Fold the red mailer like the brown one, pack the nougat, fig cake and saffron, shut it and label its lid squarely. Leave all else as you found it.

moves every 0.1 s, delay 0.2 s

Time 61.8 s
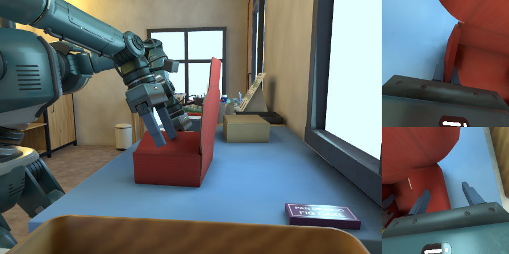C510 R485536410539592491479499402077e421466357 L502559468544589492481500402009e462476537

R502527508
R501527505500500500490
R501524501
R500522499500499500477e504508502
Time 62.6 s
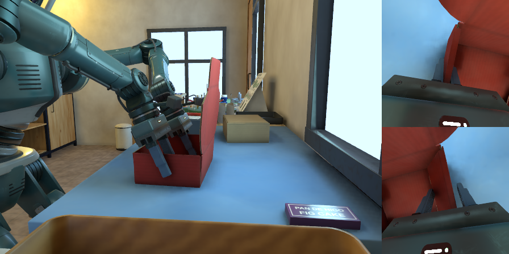C510 R486554415540591492480500402054e427474362 L502559468544589492481500402009e462476537

R499504495
R500502495499500501467
R500501494
R500500493
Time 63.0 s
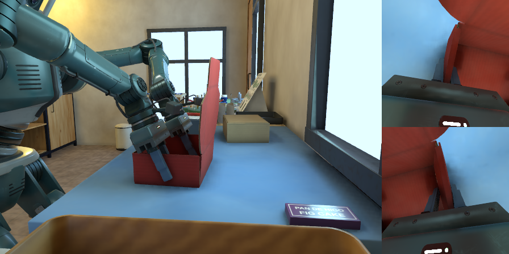C510 R486557414540591493480501402027e427476360 L502558468544589491481500402009e462476537

R500500494498501501500
R500499496
hold
hold
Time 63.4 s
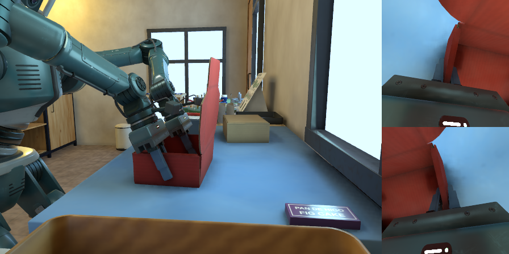C510 R485556412540591493480501402011e426476359 L502558468544589491481500402009e462476537

R502505500500500500497
R502510499500499500500
R502516499
R501521499500500501506
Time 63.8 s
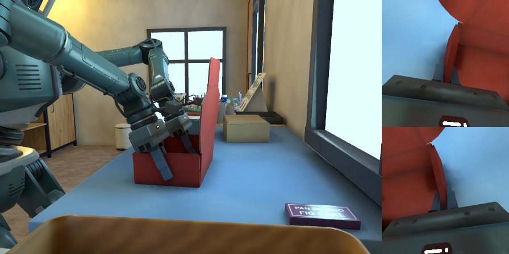C510 R485556412540591492481500402009e426476359 L502558468544589491481500402009e462476537

R501523499
R501522499 L501504501500500498521
R502521499 L501501500
R502518499499500498520 L502498500
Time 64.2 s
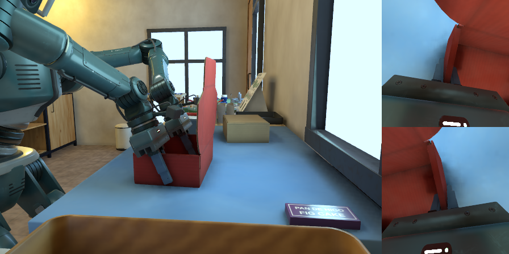C510 R485559412538592493481500402010e426477359 L502558468544589491481500402009e462476537

R503508498 L502496500
R503497498e498495499 L501493500
R504493498 L497483500
R503491500 L492472501
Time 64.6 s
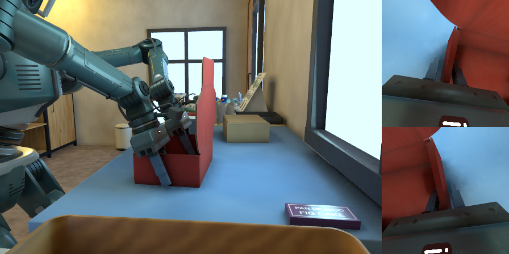C510 R485559412536593493482500402030e427477360 L502557468545589492481500402030e462476538

R497482501 L488462503e491476510
R492471501 L485458504e488472512
R487462502 L485462503
R484457504 L487471502
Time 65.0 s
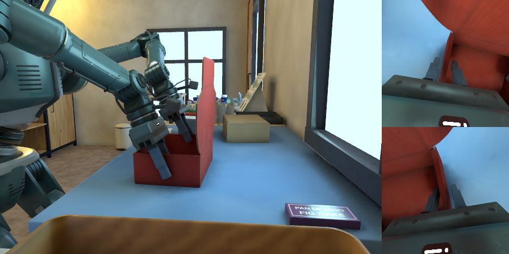C510 R485553412539592492481500402030e425474359 L498544469546588491481500402030e459469541

R485462504 L493485502
R488470503e489482497
R494484501
hold
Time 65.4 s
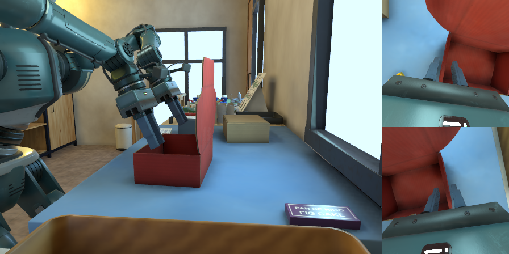C510 R478536413540591492481500402030e420466356 L494533470546588491481500402030e455462544

hold
R500501500
L500500500
hold
R499500500 L499499500
R499499500
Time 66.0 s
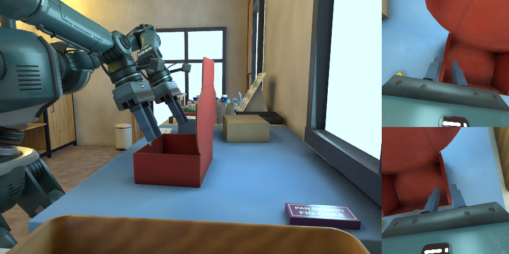C510 R477534414540591492481499402030e418463356 L494533470546589491481500402030e455462544

hold
hold
hold
R488492491500499501500 L495500517495493503540
R475484481500497503500 L491500536489485507540
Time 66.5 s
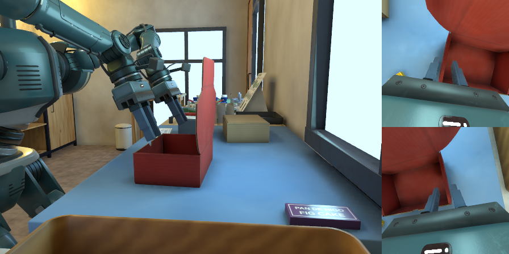C510 R477534414540591492481499402030e418463356 L494533470546588491481500402030e455462544

R464479473499495505500 L488499552485478510540
R459480467499494506500 L486499559484474512532
R455487464499494506500 L485500562484472513500e456521559
R452494462499494506500 L485500562485471514500
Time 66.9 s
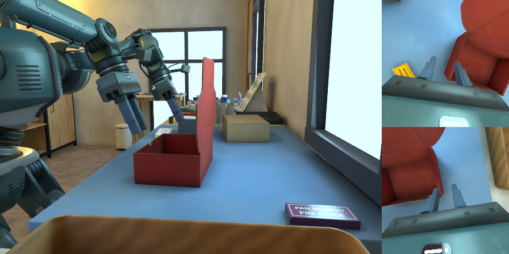C510 R466527405536593493486498401030e403462344 L490533486538591486506482402053e444468567

R450499461498494506500 L484500563485471515500
R451501461499493506500 L485500563487471516500
R451501461499493507500 L486500563488471517500
R451501461499494507500 L486499564489470517500
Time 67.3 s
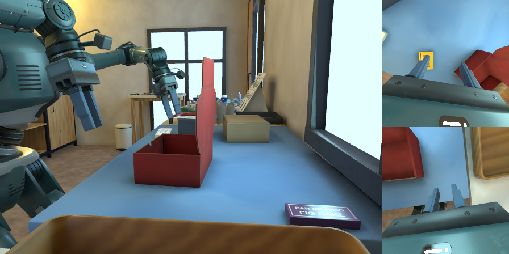C510 R448524391530595495494496400030e385469334 L484533510528594479545468417072e428477584

R458501467499495505500 L485499563490470517500
R467501474499496504500 L485500564491470519500
R482501485499498503500 L486500564492471520500
L486500563493472519500e480516502
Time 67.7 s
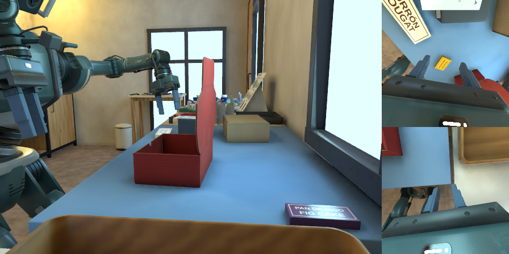C510 R428524375523597496504495400030e360486329 L477533537516594471582471451072e407490594

L488500554495476517500e487512501
R500500500500500501500 L491499541497481514500
L495499523499489508500
hold
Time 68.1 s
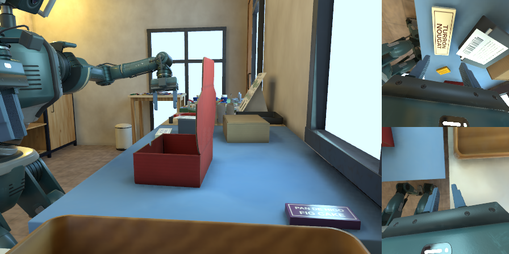C510 R424524372521598496506495400030e355490330 L470533564502593463600495494072e397498596

L500500502
hold
hold
hold
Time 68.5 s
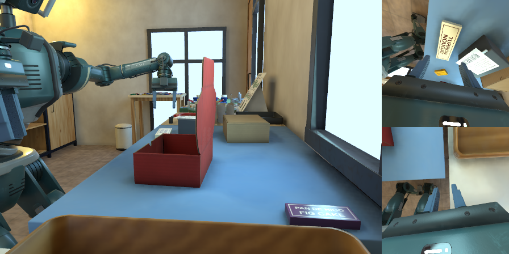C510 R424524371520598496506495400030e355490330 L469533568500593462600500500072e397498596

L500513502500501500497
L499529504500501500497
L499542504
L499546502e496504500
L500542500
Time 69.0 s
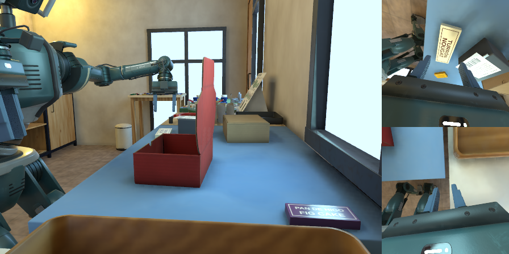C510 R424524371520598496506495400030e355490330 L469539569500593463600500499069e396498596

L500533500
L500520500
L500509500
hold
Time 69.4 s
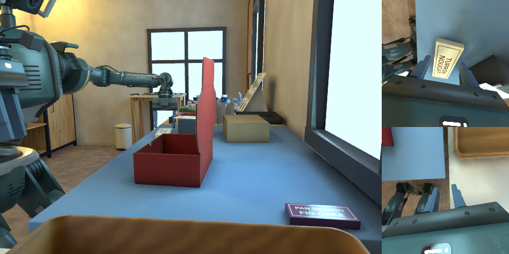C510 R424524371520598496506495400030e355490330 L469556569500593463600500499069e395499596

hold
L500500500500500500496
hold
L500500500500500500496
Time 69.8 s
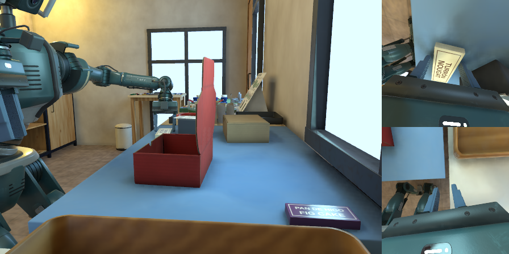C510 R424524371520598496506495400030e355490330 L469559569500593463600500499069e395499596

L500500500500500500496
L500500500500500500496
L500500500500500500496
L500500500500500500496
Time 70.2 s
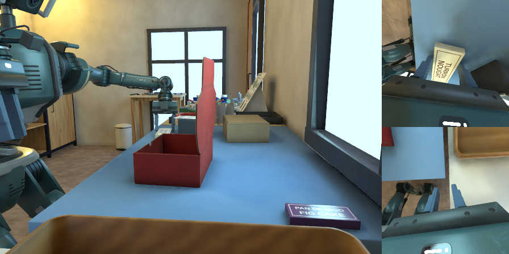C510 R424524371520598496506495400030e355490330 L469559569500593463600500499061e395499596

hold
L500499500500500500496
L497491501
L493482501
L491474501
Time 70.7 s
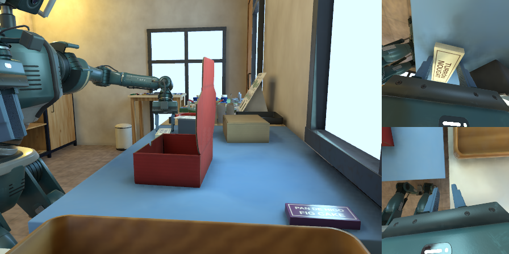C510 R424524371520598496506495400030e355490330 L469558570500593463600500499057e394499596

L491469501
L493471500
L494477500
L497488500
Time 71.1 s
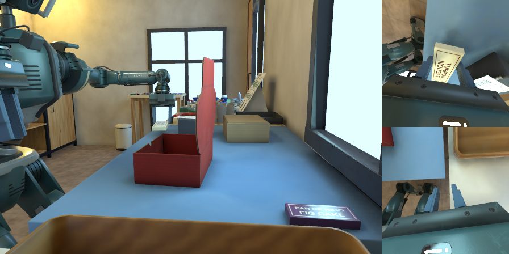C510 R424524371520598496506495400030e355490330 L465547570500593463600499499057e391500596

hold
hold
hold
L503494484
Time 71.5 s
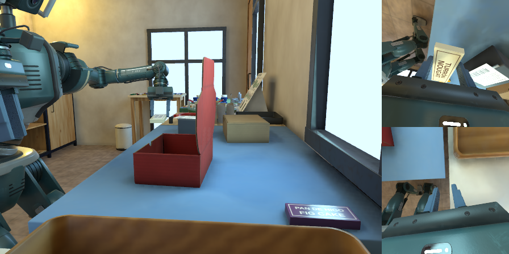C510 R424524371520598496506495400030e355490330 L464543570500593463600500499057e390501596

L506488467500501500500
L510483453500503500500
L511481447500503500500
L512482444500502500500
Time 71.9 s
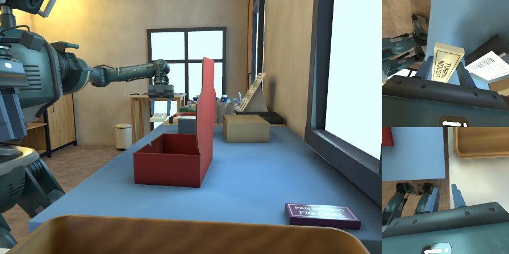C510 R424524371520598496506495400030e355490330 L466540561499593463600500498057e393499596

L512484441499502500500
L512490441499503500500
L512495440499503500500
L513499440499502500500e544474480
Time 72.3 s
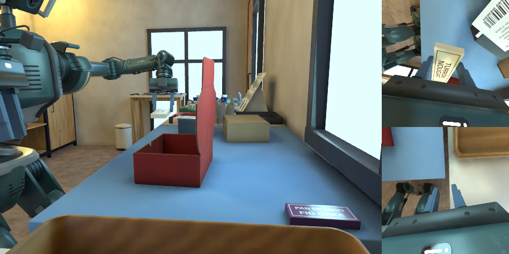C510 R424524371520598496506495400030e355490330 L471532536498593463600500494057e407491594

L513500439500502500500
L513499440500502500500
L513500439499503500500
L514500440499503499500e542482461
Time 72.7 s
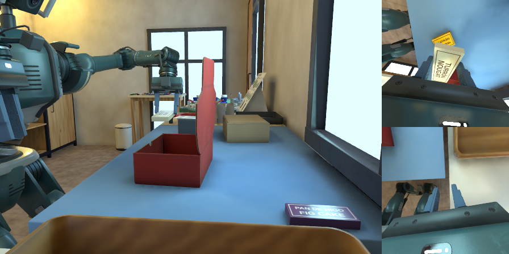C510 R424524371520598496506495400030e355490330 L477532510496593464600501490057e426480586

L514500440499502499500e539483457
L514499440499502499500
L514499439499503500500
L514500438499503500500
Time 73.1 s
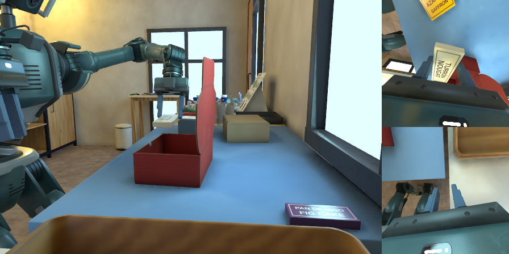C510 R424524371520598496506495400030e355490330 L482532484495593464599501486057e444472569

L514501439
L512508446499502499500e520501449
L510519454
R500500500 L507535469
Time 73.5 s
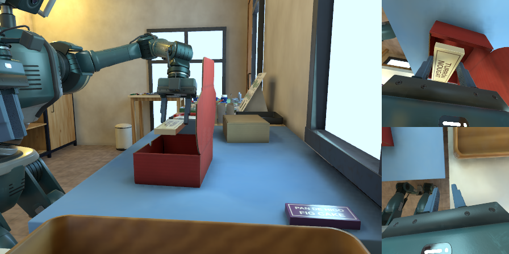C510 R424524371520598496506495400030e355490330 L488533458493593464598501483057e458471546

L505547483
L503547493
L502539498
L501525500
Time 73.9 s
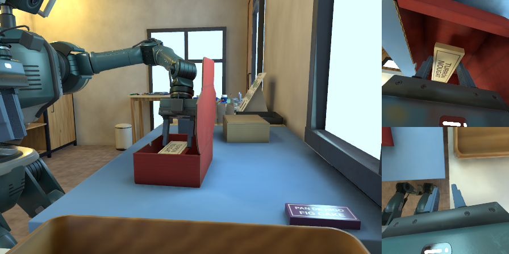C510 R424524371520598496506495400030e355490330 L490549446492593464598501482057e463477532

L501512500500500500517
L501504501
hold
hold
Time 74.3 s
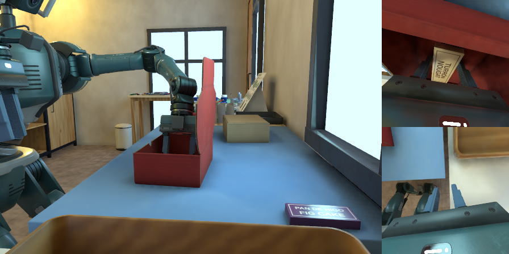C510 R424524371520598496506495400030e355490330 L490558445493593463598500482065e464483530

hold
hold
R500501485499505498540 L500482500502505498500
R501502468498511497500 L499464501504509496500e497476498
R500503455497516495500e479524505 L497453505505513494500e495469500
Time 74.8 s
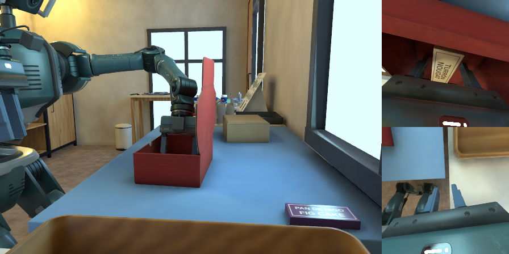C510 R424524369521598495503494400030e353491330 L491556446493593465598500479074e464482530

R501504449497519494500e479526507 L494454514506515493490
R501503446497520493500 L490466532507516494500
R501503445497520492500 L487480548508517495500
R501503445497520491500 L486491559508517495500
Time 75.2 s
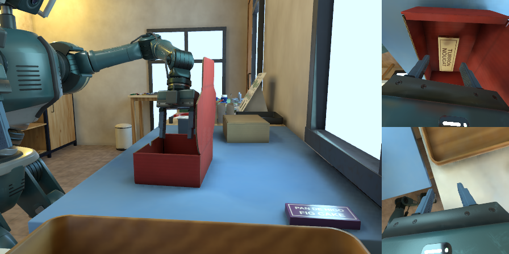C510 R425526348527595486477492403065e344501333 L488537452495596474591493459065e461470534

R502503444498520491500e487514507 L485495563508517495500
R502503444498520491500e491514506 L484497564508517496500
R502503445498519490500e494510505 L484497564508517497500
R501503454498516491500e494507504 L484497564508517498500
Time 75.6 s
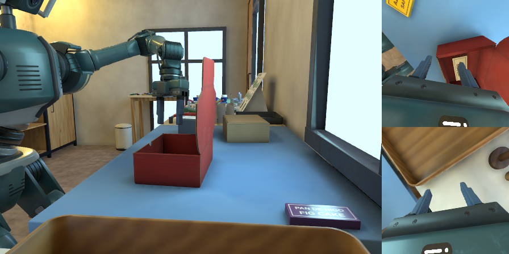C510 R425527324533591475448495414070e338508336 L481534478498599486577493436064e453467553

R500502465499512493500 L484497562508516498500
R501500481499506496500 L487498553507514499500
R501500493499502498500 L490499541506511500500e478505525
L494500523504506500500e487501513
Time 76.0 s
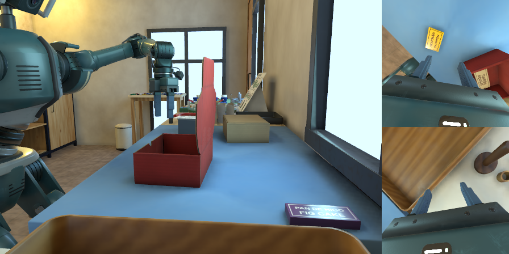C510 R426528310537587468434500425070e337509337 L475533501500600496562497421064e444468568

L498500508
L500500501
hold
hold
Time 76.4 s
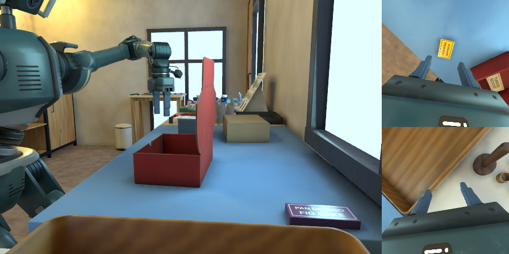C510 R426528309537587467434500425070e336510337 L473532509500600500555500417064e438470575

hold
R500499500
R501499501
hold
R500500500
hold
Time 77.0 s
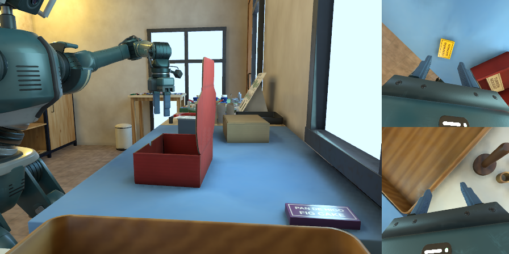C510 R426528309538587467434500425070e337509337 L473533509500600500555500417064e438470574

hold
B499500503
B499500513
B500500526
B501500540
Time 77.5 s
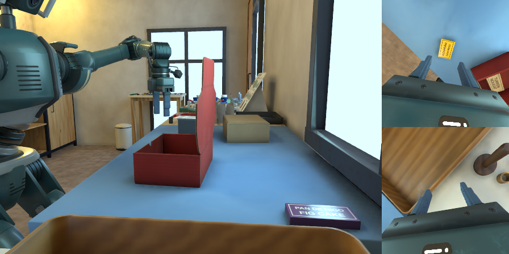C510 R427528310538587467434500425070e337509337 L472533510500600500556501417064e437470575

B500500552
B500500561
B500500568
B500500573
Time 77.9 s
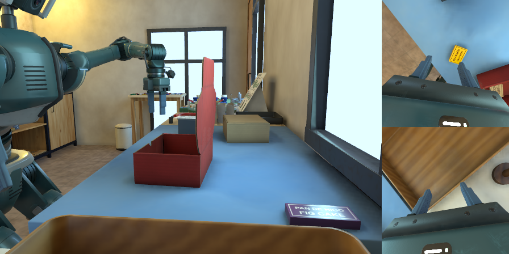C510 R447528319542587472445500417070e351509335 L466533524500600500566501425064e425470582

B500500575
B500500573
B500500569
B500500563
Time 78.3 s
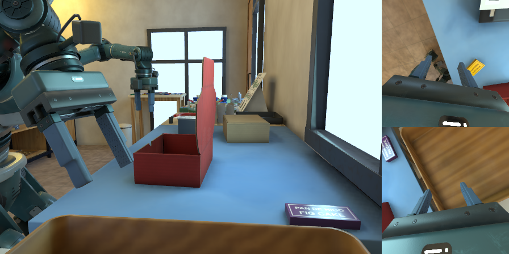C510 R477528341547587482464500407070e380509335 L450533545500600500581500441064e398470592

B500500553
B500500542
B500500530
B500500516
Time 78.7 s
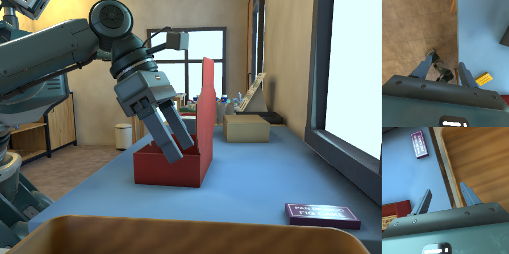C510 R497528363549587491481500402070e404509340 L435533559500600500590500457064e373470596

hold
hold
R515502501 B500500500
R531505502
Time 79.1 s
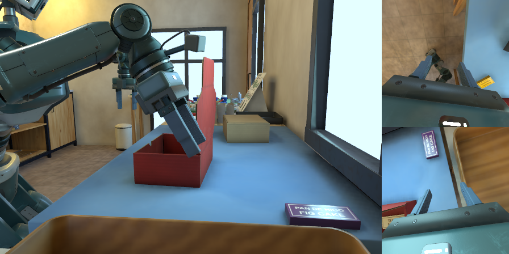C510 R501528368549587493486500401070e411509343 L431533561500600500592500461064e366470597

R544507502
R551508502
R555507502
R556507502500501499500
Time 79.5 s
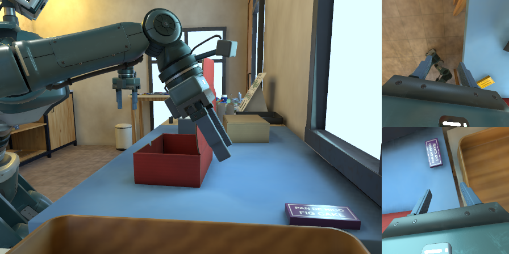C510 R518531369549587493486500401070e424498344 L431533561500600500592500461064e366470597

R555508503
R554508503
R547507503
R536505502
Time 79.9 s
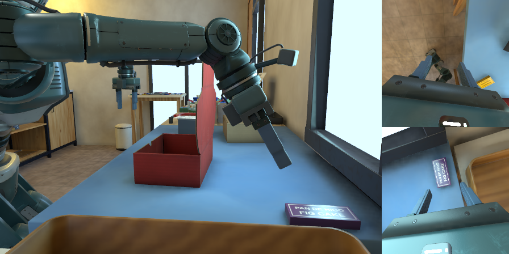C510 R539534370549587493485500401070e438486350 L431533561500600500592500461064e366470597

R520502501
R507500500
hold
R500500500
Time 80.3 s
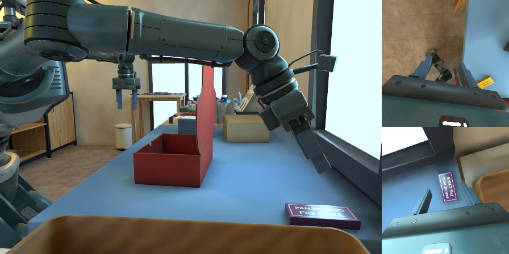C510 R552536371549587493485500401070e451481361 L431533561500600500592500461064e366470597

hold
hold
hold
R501501500
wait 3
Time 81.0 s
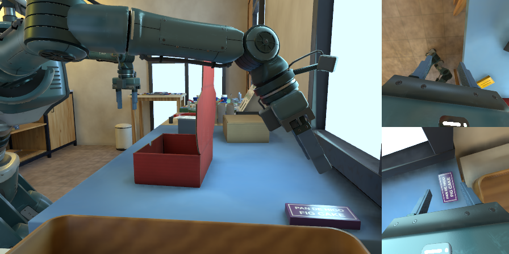C510 R552536371549587493485500401070e451481361 L431533561500600500592500461064e366470597

R501512500
R502526499
R503538499
R503541499
R502537500
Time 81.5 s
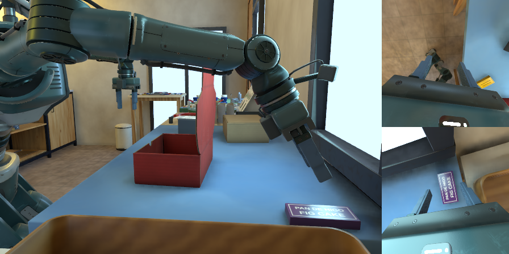C510 R553541371549587493485500401070e452482362 L431533561500600500592500461064e366470597

R501529499
R501518500
R500508500
R500502500499500500500
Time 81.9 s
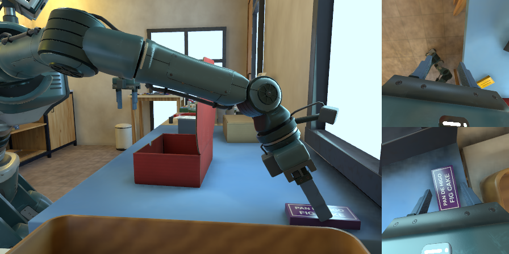C510 R554557371549587493485500401070e455487365 L431533561500600500592500461064e366470597

hold
R500500500
R500500501500500500496
hold
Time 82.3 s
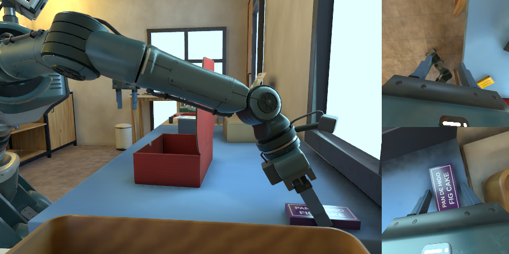C510 R554559371549587492485500401070e456488365 L431533561500600500592500461064e366470597

R500500500500500500496
R500500500500500500496
R500500500500500500496
R500500500500500500496
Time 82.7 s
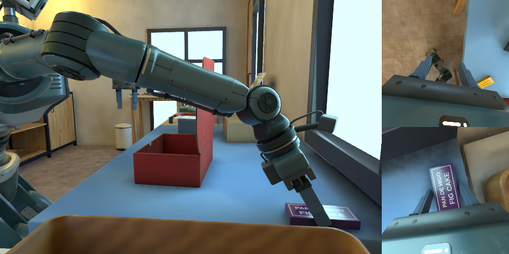C510 R554559371549587492485500401064e456488365 L431533561500600500592500461064e366470597

R500500500500500500496
R500500500500500500496
R500500500500500500496
hold
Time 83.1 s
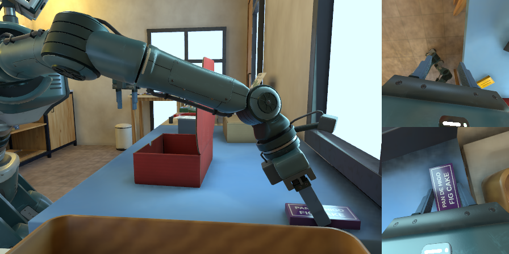C510 R554559371549587492485500401056e456488365 L431533561500600500592500461064e366470597

R499498500500500500496
R496490499
R492479498e488499487
R485470498
R480467497
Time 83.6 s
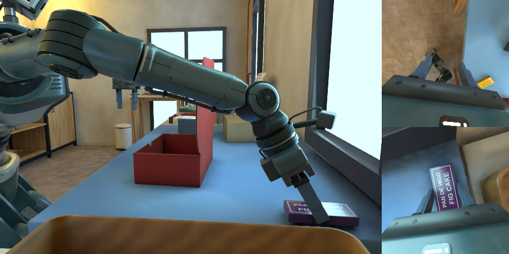C510 R553556371549587492485499401054e455487364 L431533561500600500592501461064e366470597

R480470497
R484478498
R491488499
hold
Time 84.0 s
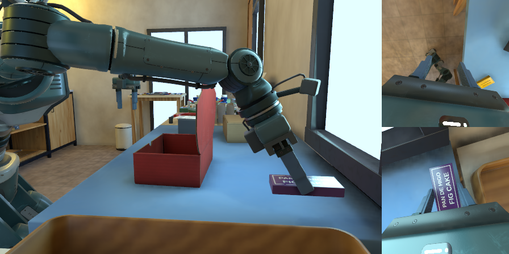C510 R544543369550586492485500401054e444486355 L431533561500600500592500461064e366470597

hold
hold
R485494501500495502500
R468487503499490504500
R454484503499486505500
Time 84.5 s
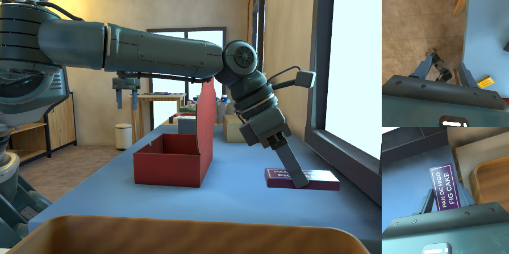C510 R543542369549587492485499401054e444486354 L431533561500600500592500461064e366470597

R446485504499482505500
R441491504499481505500
R440495505499481505500
R439497505500481505500e457526490
